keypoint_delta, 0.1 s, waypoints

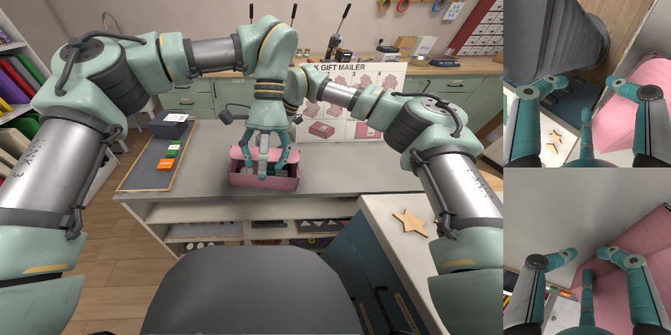R 53 384 492, -35 94 2, -2 2 -100, 35, tips 0 -26 147, 23 12 147, -22 13 146. L 27 283 281, -4 92 -39, -80 20 57, 65, tips 0 41 147, 35 -21 147, -34 -21 146. Base. Head 0 45. Camera 1299, 0 71 70, 100 0 0

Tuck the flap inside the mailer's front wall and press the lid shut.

R500500500500499504500500495t500501500i500501500m501500500 L499533492501506539508517530t500500500i500500500m499501500 B500499500 E499499
